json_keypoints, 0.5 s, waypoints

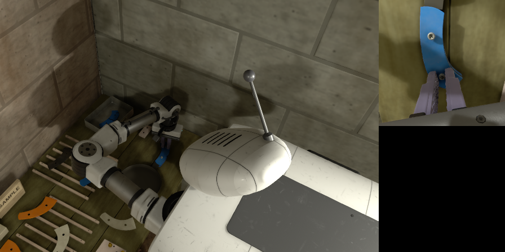R 524 -384 31, 1 1 -100, 96 26 1, 12. Base. Camera 83 434 1237, 26 -60 -76, -87 -49 9
{"arm": {"points": [523.3, -385.1, 151.0, 509.2, -388.3, 30.9, 539.7, -380.0, 31.2]}, "base": [0.0, 0.0, 0.000]}

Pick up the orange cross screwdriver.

{"arm": {"points": [525.1, -385.9, 160.0, 508.2, -389.8, 39.8, 544.3, -380.0, 40.3]}, "base": [0.1, 0.0, 0.000]}
